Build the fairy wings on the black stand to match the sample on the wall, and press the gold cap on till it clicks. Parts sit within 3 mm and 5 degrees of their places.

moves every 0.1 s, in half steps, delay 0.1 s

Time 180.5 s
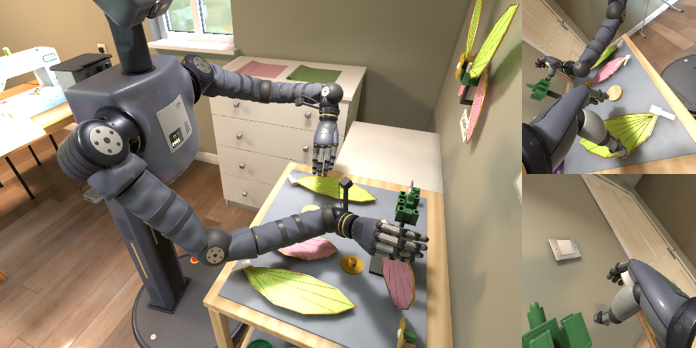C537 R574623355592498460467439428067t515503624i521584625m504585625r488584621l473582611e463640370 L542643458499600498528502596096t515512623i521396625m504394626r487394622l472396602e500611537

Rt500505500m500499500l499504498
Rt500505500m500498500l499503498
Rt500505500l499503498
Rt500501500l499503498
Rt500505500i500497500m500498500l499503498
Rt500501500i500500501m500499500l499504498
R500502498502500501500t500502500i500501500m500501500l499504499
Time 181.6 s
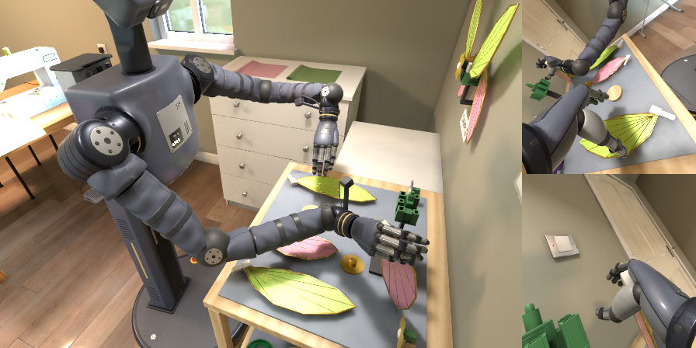C537 R574625354592507460471442424059t515510624i521583625m504583625r488584621l473583611e461641370 L541643458499600498528502596096t515512623i521396625m504394626r487394622l472396602e500611537

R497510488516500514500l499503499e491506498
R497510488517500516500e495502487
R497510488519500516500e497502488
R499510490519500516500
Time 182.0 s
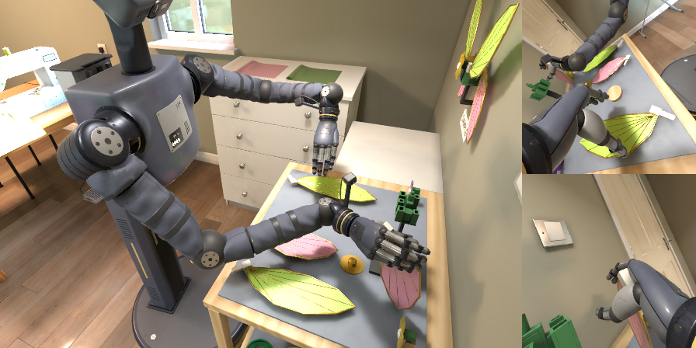C537 R573628351590523463478450416059t515510624i521583625m504583625r488584621l473583611e460642369 L541643457499600499528502596096t515512623i521396625m504394626r487394622l472396602e500611537

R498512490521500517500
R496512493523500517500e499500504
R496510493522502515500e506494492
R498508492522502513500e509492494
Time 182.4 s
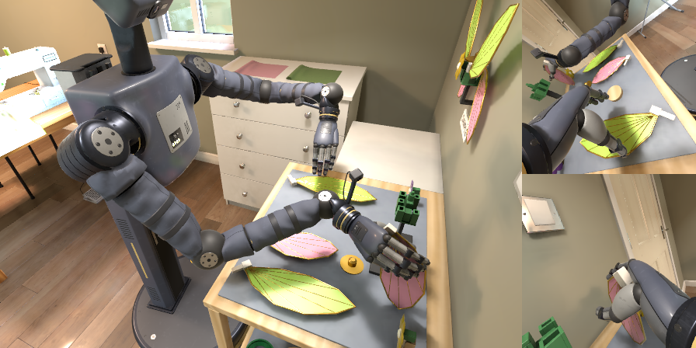C537 R573631350586539467483462409059t515510624i521583625m504583625r488584621l473583611e460642369 L541643458499600498528502596096t515512623i521396625m504394626r487394622l472396602e500611537

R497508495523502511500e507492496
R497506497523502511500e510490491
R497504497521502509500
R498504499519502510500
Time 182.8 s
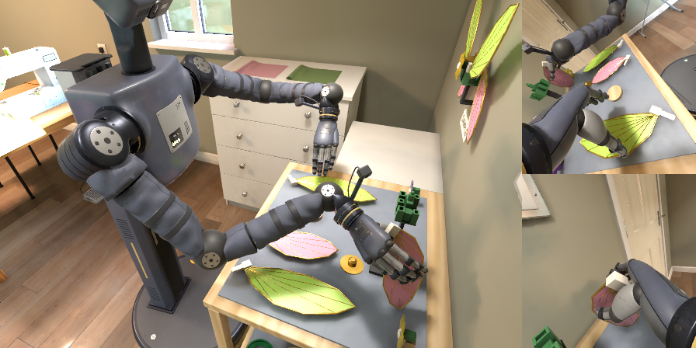C537 R572633350582550474484477404059t515510624i521583625m504583625r488584621l473583611e462641368 L541643458499600499528502596096t515512623i521396625m504394626r487394622l472396602e500611537

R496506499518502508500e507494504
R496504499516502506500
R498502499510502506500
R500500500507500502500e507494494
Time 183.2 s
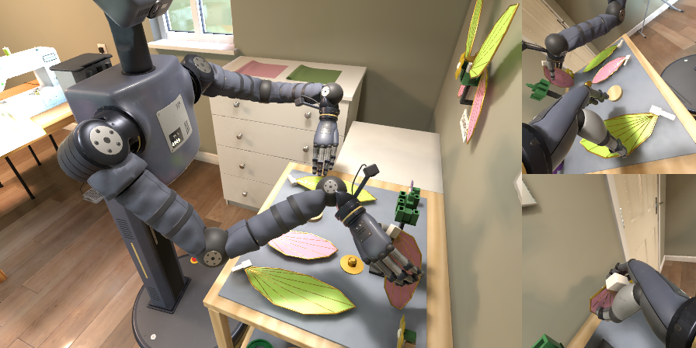C537 R571634350580556478484485402059t515510624i521583625m504583625r488584621l473583611e463640369 L541643458499600498528502596096t515512623i521396625m504394626r487394622l472396602e500611537

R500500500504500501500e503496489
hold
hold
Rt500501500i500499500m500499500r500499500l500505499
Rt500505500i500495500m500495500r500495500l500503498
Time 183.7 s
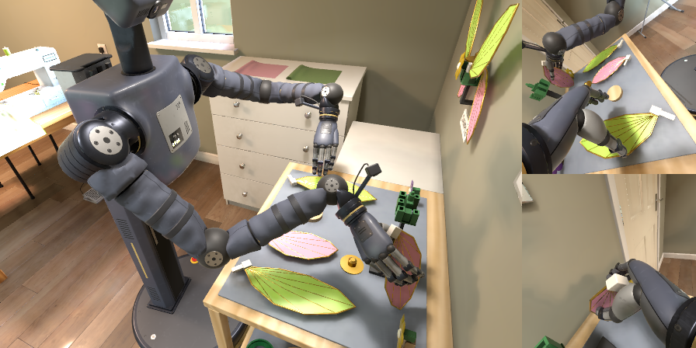C537 R571634350580557479484487402059t515510624i521583625m504583625r488584621l473583611e464639368 L541643458499600498528502596096t515512623i521396625m504394626r487394622l472396602e500611537

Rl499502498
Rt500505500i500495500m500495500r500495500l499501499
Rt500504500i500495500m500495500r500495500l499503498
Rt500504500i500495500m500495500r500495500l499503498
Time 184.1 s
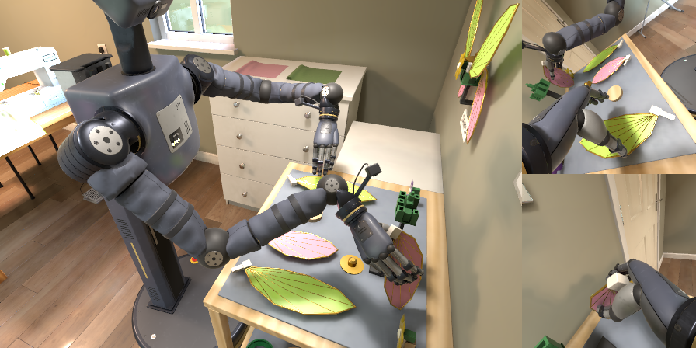C537 R571634350580557479484487402048t515515624i521578625m504578625r488578621l473582611e464639368 L541643458499600498528502596096t515512623i521396625m504394626r487394622l472396602e500611537

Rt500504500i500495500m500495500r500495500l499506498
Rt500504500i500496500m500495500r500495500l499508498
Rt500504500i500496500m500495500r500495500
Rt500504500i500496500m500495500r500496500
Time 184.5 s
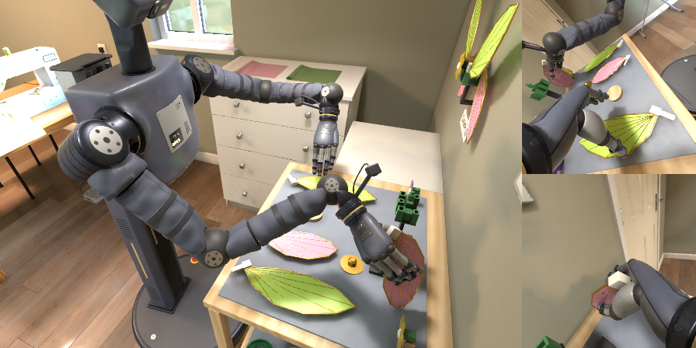C537 R571634350580557479484487402037t515520624i521572625m504571625r488571621l473587610e464639368 L541643458499600498528502596096t515512623i521396625m504394626r487394622l472396602e500611537

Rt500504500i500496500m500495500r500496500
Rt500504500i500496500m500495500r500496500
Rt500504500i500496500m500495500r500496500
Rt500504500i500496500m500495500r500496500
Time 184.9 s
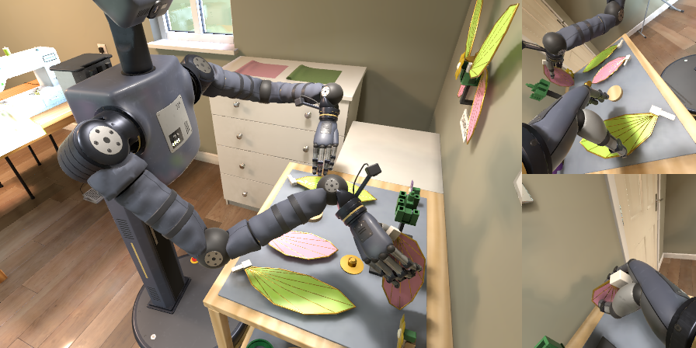C537 R571634350580557479484487402025t515525625i521566625m504564625r488566621l472590609e464639368 L541643458499600498528502596096t515512623i521396625m504394626r487394622l472396602e500611537

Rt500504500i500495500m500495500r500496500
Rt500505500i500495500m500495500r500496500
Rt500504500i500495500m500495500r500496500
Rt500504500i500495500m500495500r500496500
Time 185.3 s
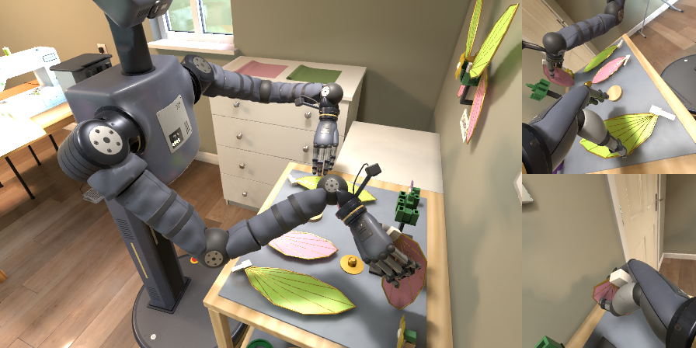C537 R571634350580557479484487402015t515530625i521561625m504558626r488561621l472590609e464639368 L541643458499600498528502596096t515512623i521396625m504394626r487394622l472396602e500611537

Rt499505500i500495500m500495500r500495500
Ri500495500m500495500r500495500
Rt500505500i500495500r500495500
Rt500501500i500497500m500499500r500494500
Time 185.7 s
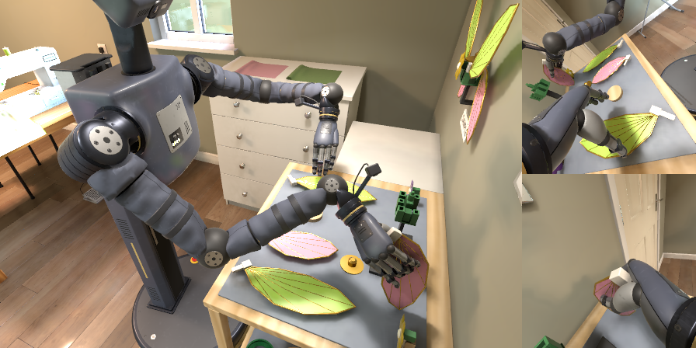C537 R571634350580557479484487402004t515534625i521555626m504552626r488555622l472590609e464639368 L541643458499600498528502596096t515512623i521396625m504394626r487394622l472396602e500611537

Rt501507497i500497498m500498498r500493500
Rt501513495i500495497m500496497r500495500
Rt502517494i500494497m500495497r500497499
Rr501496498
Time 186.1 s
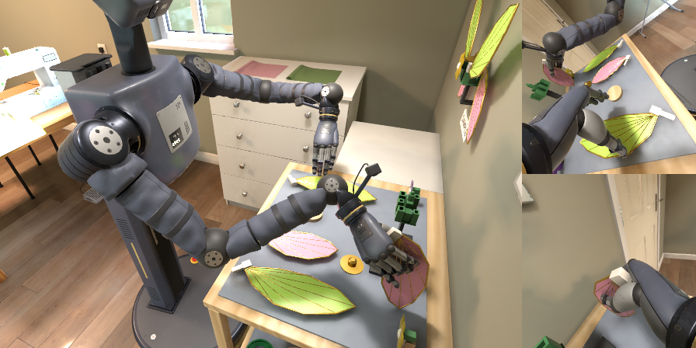C537 R571634350580557479484487402000t516537624i521552624m504551625r487550622l472590609e464639368 L541643458499600498528502596096t515512623i521396625m504394626r487394622l472396602e500611537

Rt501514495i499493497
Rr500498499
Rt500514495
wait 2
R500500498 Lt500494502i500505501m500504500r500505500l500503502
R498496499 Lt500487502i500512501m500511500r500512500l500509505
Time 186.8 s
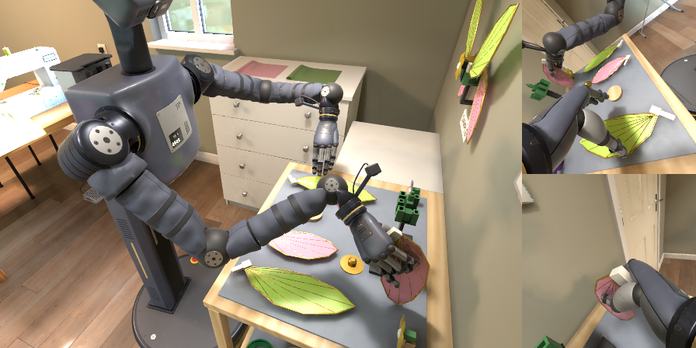C537 R571634350580557479484487402000t515538624i520552624m504551625r487550622l472590609e464639368 L541643458499600498528502596096t515511623i521398625m504395626r487395622l472396603e500611537

R496486501 Lt500487501m500511500r500512500
R491474506 L501496498t500490500i500506499m500511500r500511500l500509504
R483468513500498498500 L506492492497498503500i500507499m500511500r500512500l501510503
R476466521499496494500 L511486485494494508500i500509499m500512499r500512500l501510502
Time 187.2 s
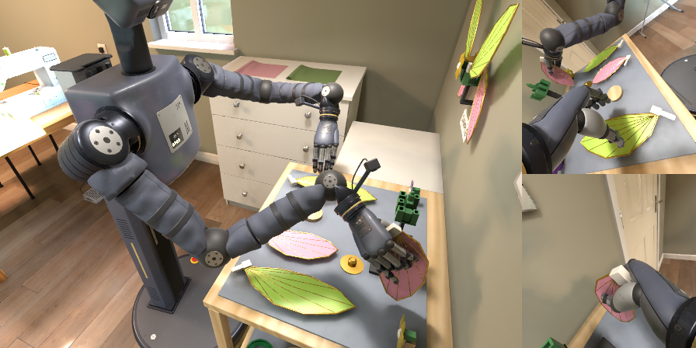C537 R568628352580556480485487402000t515537624i520552624m504551625r487549622l472590609e463639368 L542642456498600497527504596068t515496626i521413626m504412626r487414622l473411609e500611536

R468474535497492488500 L517480477490492511500t500498498i500510499m500512499r500512500l500513501
R460486552495486481500t499514495r501497499l501499500 L522476474488490511500t500492499i500512500m500512500r500512500l500512500
R453498566493482473500e438542493 L525474469489490513500t500490499i500512500m500511500r500512500l500511500
R451502575492480469500e438534475 L525474469489490515500t500488500i500510500m500506500r500505500l500504500
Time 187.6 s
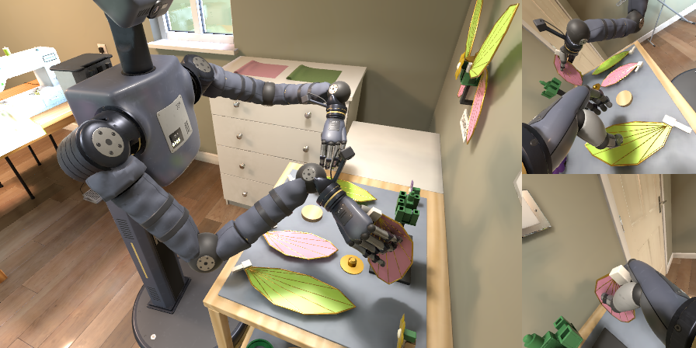C537 R561625362589544486492485401000t515537624i520552624m504551625r488549621l473589609e454646368 L546637451490599489520513597048t515489624i521426625m504426625r487427622l473425609e504612530

R450506577492480467500l500499500e444526467 L525474469487490514500t500488500i500505500m500505500r500504500l500504500
R452508578489480466500e447522479 L525474469487490514500t500489500i500503500m500504500
R453506580489482466500e450520492 L525472467487490514500t500498500i500503500m500502500
R455504582489484466500i500492497m501497499l500499500 L525474469487488514500t500499500i500501500m500501500
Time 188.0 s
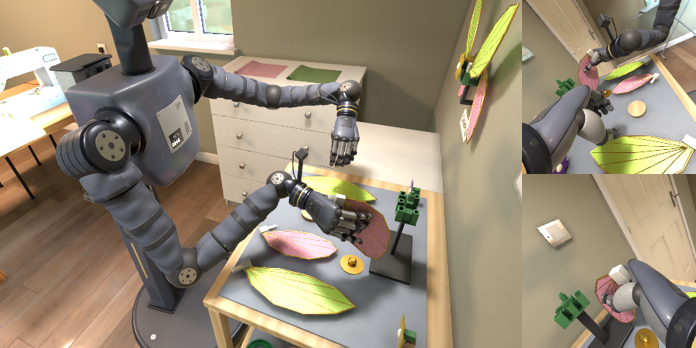C537 R551625380598520497501478402000t515537624i520552624m504551625r488548621l473588609e442651363 L551631443480596479511524597030t515477624i521432625m504431625r487431622l473429609e508612524

R455502582487484466500 L525474469487488514500t500499500i500501500
R457502581485482467500 L525474469487490514500t501493499i500502500m500502500
R457502581485482467500 L525474469487490514500t500499500i501500500m499500500
R458500579485482467500e495502497 L525476467489490513500t500496500i500501500m500501500
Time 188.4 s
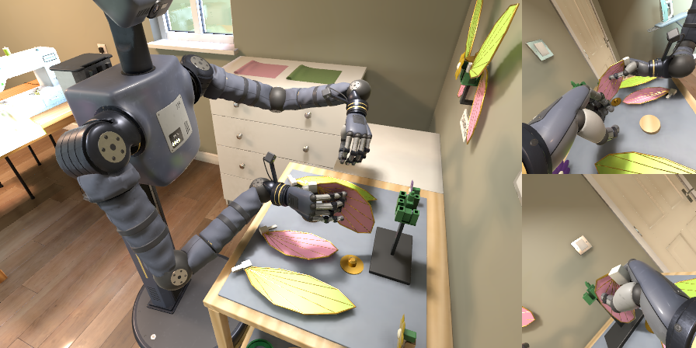C537 R540625400599492510507466406000t515537624i521552625m504551625r488548621l473587609e436654364 L557624435471590467499535594027t515475624i521433625m504432625r487431622l473429609e511612517

R458498579486482469500l500499500e503498497 L521480468489490513500t500501500i500498500m500499500
R460498578484480471500 L517486471489490513500
R463498573485482473500 L510498475492492508500t500501500
R468498562488484476500 L503508479495496505500
